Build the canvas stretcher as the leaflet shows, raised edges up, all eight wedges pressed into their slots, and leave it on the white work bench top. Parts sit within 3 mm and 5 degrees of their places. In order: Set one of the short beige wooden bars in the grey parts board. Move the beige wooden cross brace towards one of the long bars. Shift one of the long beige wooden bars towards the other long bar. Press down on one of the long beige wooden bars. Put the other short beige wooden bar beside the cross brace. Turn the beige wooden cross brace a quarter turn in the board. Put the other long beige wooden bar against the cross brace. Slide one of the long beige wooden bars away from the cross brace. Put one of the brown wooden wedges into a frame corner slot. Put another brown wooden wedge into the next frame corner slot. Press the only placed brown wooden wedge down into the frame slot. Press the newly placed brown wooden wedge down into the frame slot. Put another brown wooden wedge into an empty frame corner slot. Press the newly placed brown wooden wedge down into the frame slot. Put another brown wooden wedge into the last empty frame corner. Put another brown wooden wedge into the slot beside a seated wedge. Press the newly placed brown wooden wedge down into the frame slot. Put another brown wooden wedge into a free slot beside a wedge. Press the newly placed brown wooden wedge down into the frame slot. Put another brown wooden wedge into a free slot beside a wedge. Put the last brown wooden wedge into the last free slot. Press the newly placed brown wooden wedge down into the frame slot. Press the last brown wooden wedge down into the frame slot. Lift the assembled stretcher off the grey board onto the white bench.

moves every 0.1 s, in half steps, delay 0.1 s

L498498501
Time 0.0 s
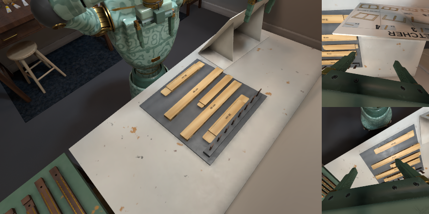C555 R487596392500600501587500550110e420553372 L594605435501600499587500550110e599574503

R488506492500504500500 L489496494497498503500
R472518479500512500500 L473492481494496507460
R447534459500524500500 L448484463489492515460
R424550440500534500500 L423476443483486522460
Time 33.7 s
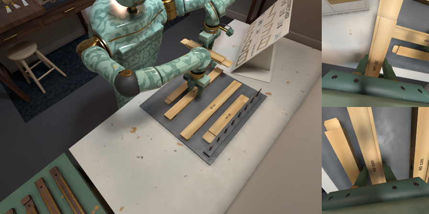C555 R527667383499600500571500430040e464607350 L546647432499600499429499429040e576606496

R499498501500500500490
R499496501
R499482501
R499468499
R503462492
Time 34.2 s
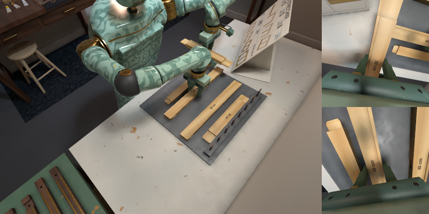C555 R526665383499600500571500430040e464606350 L546647432499600499429499429040e576606496

R510464482
R522474456
R532486438
R526500446
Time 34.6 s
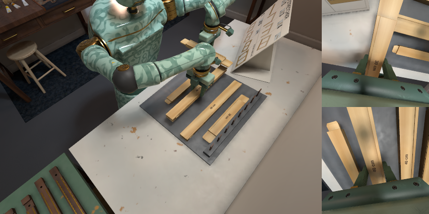C555 R530659377499600500571501430040e463602351 L546647432499600499429499429040e576606496

R514508469
R506508489
hold
hold
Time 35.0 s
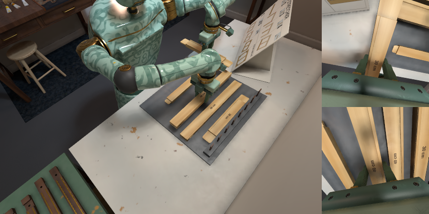C555 R533660371499600500571501430040e464603351 L546647432499600499429499429040e576606496

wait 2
R499510501
R499522501
R499530501
R499526501
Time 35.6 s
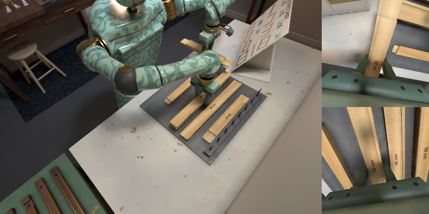C555 R533663371499600500571501430040e464604351 L546647432499600499429499429040e576606496

R497518503
R499512501
hold
hold
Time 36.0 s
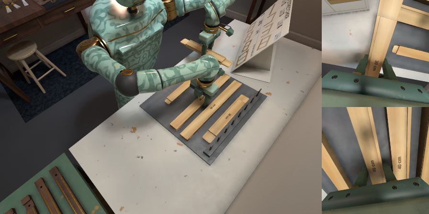C555 R533667371499600500571500430040e465607351 L546647432499600499429499429040e576606496

hold
R499504501500500500510 L486514506
R499500501500500500507 L470534512499502499500
R500476500 L457558517
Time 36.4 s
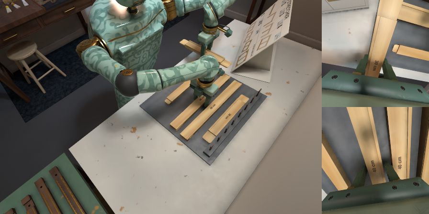C555 R533667371499600500571501430050e465607351 L544649432500600499429499429040e577606496

R500450500 L456568518
R500446503501506499500 L469558514500500500500
R503458506503516497460 L484538507
R510470513510540493460 L496518501
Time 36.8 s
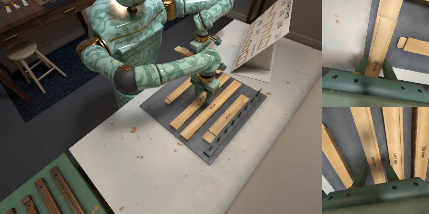C555 R533659371500600501569501428032e464602351 L537662435500600499429499430040e577614495

R517476520517564489483
R520484526523584489500e492534486
R521492527527592490500
R522496528533594493500
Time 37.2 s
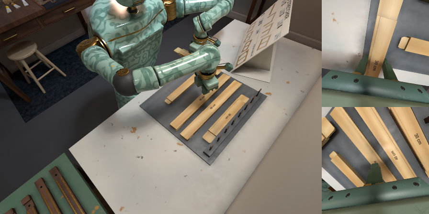C555 R537655375510599511527508404000e463605350 L537663435500600498429499430040e577615495

R525496529535594496500
R525494529538592499500
R522496528541588502500
R518508524537574503500
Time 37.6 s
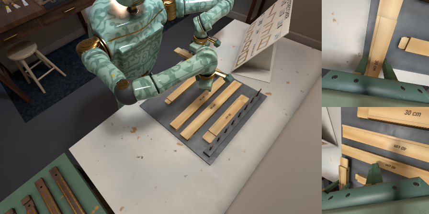C555 R542654381524594524464532412000e462614347 L537663435500600498429499430040e577615495

R514522517528556506500
R507528510517530503500
R501528504
R499516501501502499500
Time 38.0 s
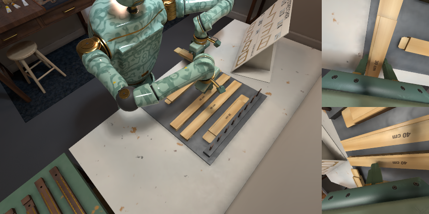C555 R545658384531590531437544436000e461623347 L537663435500600498429499430040e577615495

R499506501
hold
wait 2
R500504500499500501500 L501504499
R501510499 L506510494
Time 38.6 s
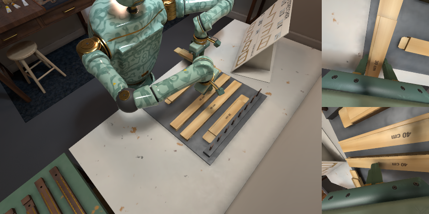C555 R545660384531590531437544436000e460625346 L537663435500600498429499430040e577615495

R500512500 L509514494501500501500
R500510500 L507514496
L504510496
L504508496
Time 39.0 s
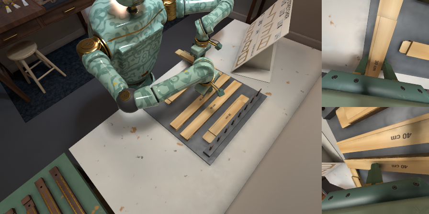C555 R545662384531590531437544436000e461626347 L539666434499600499429499430040e577616495

L509504492
L513502487
L516502485
L514502483
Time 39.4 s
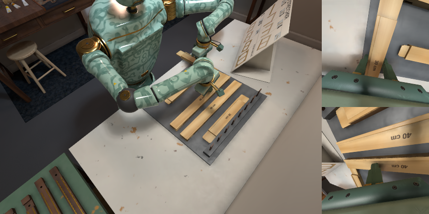C555 R545662384531590531437544436000e461626347 L541667432500600499429499430040e577616495

L517502480
L520500478500500500500
L521500479
L517500483
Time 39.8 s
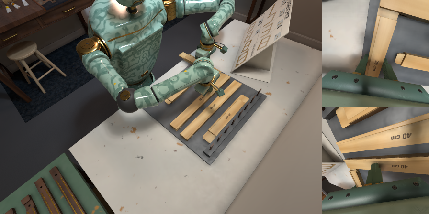C555 R545662384531590531437544436000e461626347 L545667428500600499429499430040e577616492

L511500489
L506500492
hold
R499504501
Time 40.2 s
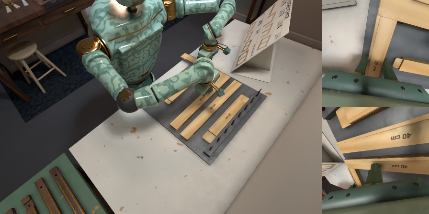C555 R545662384531590531437544436000e461626347 L547667425500600499429499429040e577616491

R499504501501498501500 L501500499
hold
hold
R499492501 L501500499500500500510
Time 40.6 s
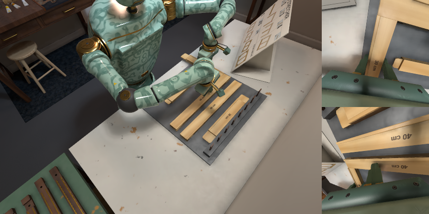C555 R545662384530590532437544436000e461626347 L547667425500600499429499430040e577616491

R497482500500502503500 L501496499500500500507
R501474493501510504500 L500476500
R506474483503524509500 L499452501
R516480462507550516500 L503442500
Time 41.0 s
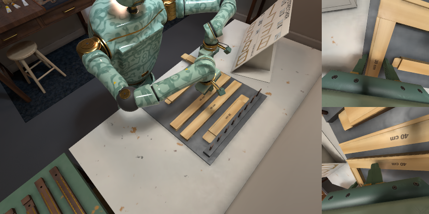C555 R545658382530590531433543439000e461624347 L547664425500600499429499430047e577615491

R525486439510576524500 L514442497
R532494427512592527500 L541432493
R532498424512598527500 L565420489
R530500422513600524500 L564430491
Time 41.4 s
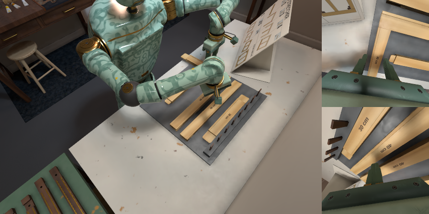C555 R551656370529593522406532489000e464620349 L553650424500600499429499430047e577608491

R530500422511600520500 L551450492499500499500
R529502427510594516500 L527476496
R526506435507584513500 L510490499
R517514458504558507500
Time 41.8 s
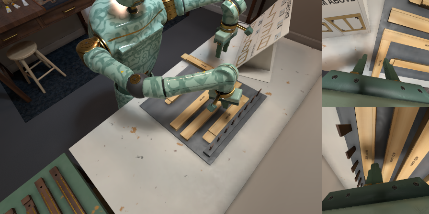C555 R557657354526596512418516555000e471616356 L562641423500600498429499430047e576601493

R509516477501530504500
R503510492499512501500 L499500501
hold
R499500501
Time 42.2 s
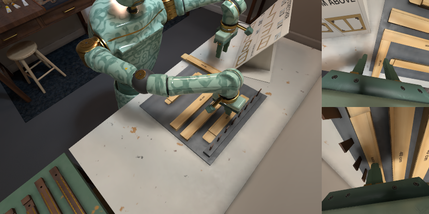C555 R559659350525597507431513571000e475616360 L562641423500600498429499430047e576601492

hold
hold
hold
R501506501501500499500
R503514500503500497500
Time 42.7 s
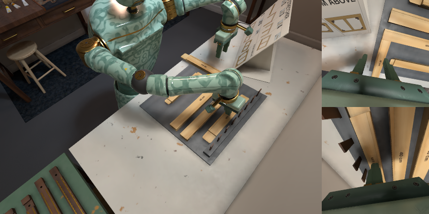C555 R559659350525596507430513571000e475616360 L562641423500600498429499430047e576601493

R503516500
R499510501
R494504506
R489504511
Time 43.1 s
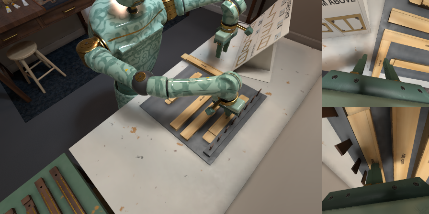C555 R559662349527596508431513571000e475618360 L562641423500600498429499430047e576601493

R486504514
R486502514
R490494510
R494486503501500501540
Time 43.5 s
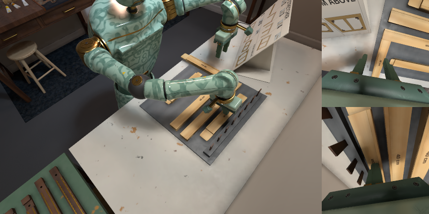C555 R557662352527596508431513571000e471619356 L562641423500600498429499430047e576601493

R492482491506498506540
R487486484511498511540
R483490480514498514515
R483490483513498513500
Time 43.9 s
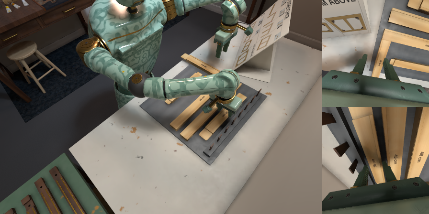C555 R555659350523597512430508571040e473616358 L562641423500600498429499430047e576601493

R489490491507498507500
R496494499
hold
hold
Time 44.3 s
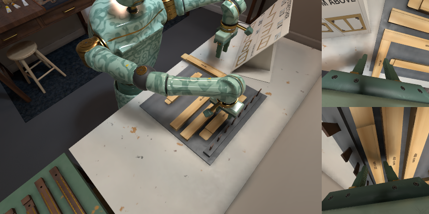C555 R553658348517597519429499570046e476613362 L562641423500600498429499430047e576601493

hold
R499514501499502501500
R500530503499504501500
R501536501
R500532500
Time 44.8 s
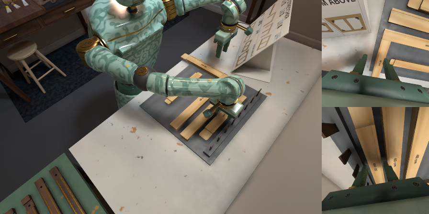C555 R553661348516597518430499571046e476615362 L562641423500600498429499430047e576601493

R499518501
R499506501500500500460
R499500501500500500460
R499498501500500500460
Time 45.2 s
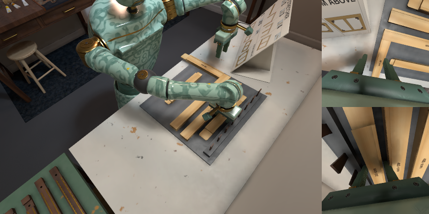C555 R553666348516597518430499571044e476618362 L562641423500600498429499430047e576601493

R500498500500500500490
R500498500500500500490
R499498501500500500490
R499496501
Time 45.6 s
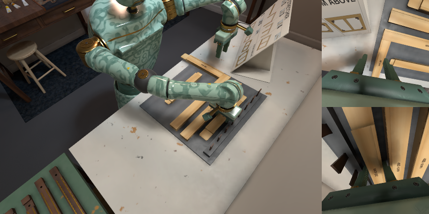C555 R554666348516597518430499571040e477618362 L562641423500600498429499430047e576601493

R499484501
R499468501 L497500497
R491462503 L486502480497500503500
R480466505500496500500 L474506459494500506460
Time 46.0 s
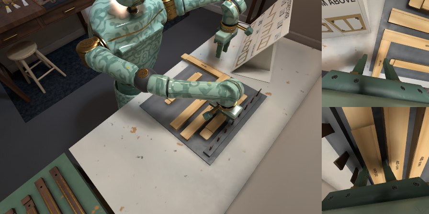C555 R554663348516597518430499571040e477616362 L562642422500600498429499430047e576601492

R453472509500490500500 L457514430490500510460
R426478516501484499500e419516414 L443520408486500514468
R402486523501476499500e406524413 L433520395483500517500
R385492529501468501500 L429522388480500517500
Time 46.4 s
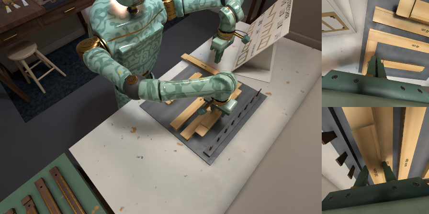C555 R545657350516597518426500567040e466616351 L554644409493599492429490430001e575605481

R378498533497452503500 L426522385480500517500
R378498533497436503500 L426522385480500517500
R378498536496422504500 L428522386480500517500
R378496536496416504500 L429522385480500517500
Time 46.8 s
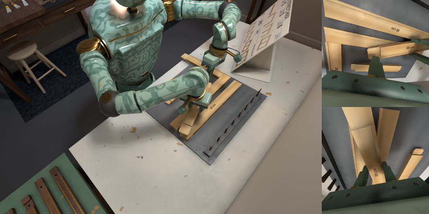C555 R521656357510598519408501539040e446618337 L539649386481596480431473432000e571614463

R377498534499412504500 L437528399481500515500
R378498533501412504500 L450536420484500513500
R378498536504412504500 L471538453
R381498536506414506500 L489534480494500503500
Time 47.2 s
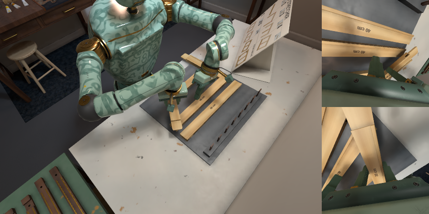C555 R496657364496598519402500479040e431615332 L526655365470591470435458436000e563622449

R401506530507428504500 L497520497
R423518522507444504500 L499508501
R455524514507468504500 L500500500
R480524505503486503500
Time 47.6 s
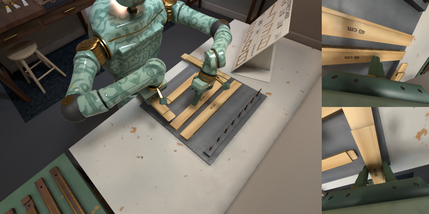C555 R475658370485597517425500433040e419613331 L524660363469590468436456437000e562626447

R496514501
hold
hold
hold
hold
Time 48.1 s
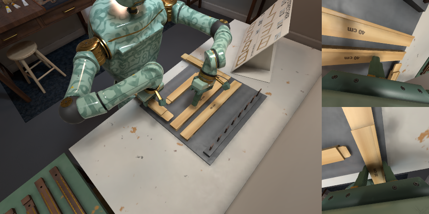C555 R473662371482597518430500429040e418614331 L524660362469590468436456437000e562626447

R501508501 L499502501
R501514499 L500506500500498503500
R501518499 L500510500
R503516497 L500508500500500500500
R503514497 L499504501
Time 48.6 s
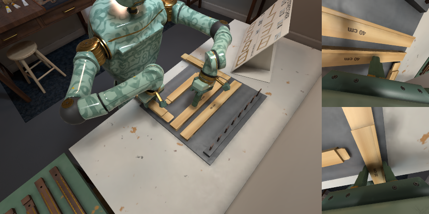C555 R473665371482597518430500429040e418616331 L525661362468589468437455437000e562627448

R504510496
R507506493503500500500
R513506487
R516506485
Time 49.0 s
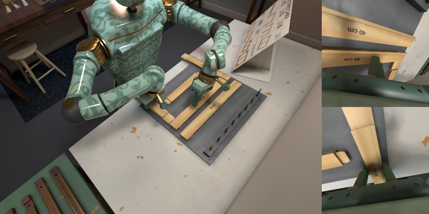C555 R474666370482597518429500429040e419616331 L524661362469589468436455437000e562627448

R517506483500500500500
R521506479
R524504479
R523504480
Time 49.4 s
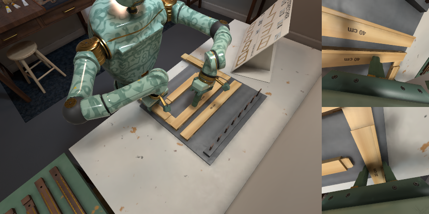C555 R477666366482597518429500429040e421616331 L524661362469589468436455437000e562627448

R519504482
R513504487
R510504493
hold
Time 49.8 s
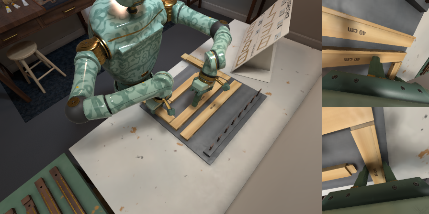C555 R481666363482597518429500430040e423615331 L524661362469589468436455437000e562627448

hold
hold
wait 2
R501504499499498499510 L499492501
R501500499499498499507 L499480501
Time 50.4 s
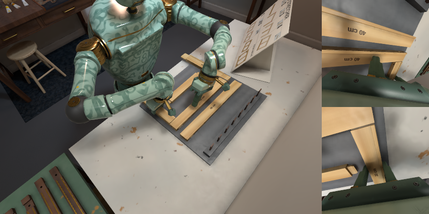C555 R481666363482597518429500430041e423615331 L524661362469589468436455437000e562627448

R501480501 L499470504500504497500
R499456501 L497466511499514493540
R500446497499500499500 L493470527496536482540
R503444486496500496500 L490478544496556470540
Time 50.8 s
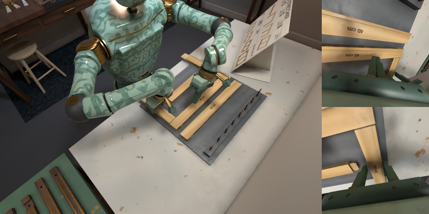C555 R482661362483597518430500429047e423613331 L524656364470590470430457442016e562623447

R507430459486498486500 L487488558496574465519
R511418434478498477500 L484494563499584462500
R511428434476500476500 L484498566502588465500
R509452449482500481500 L485498565506590466500
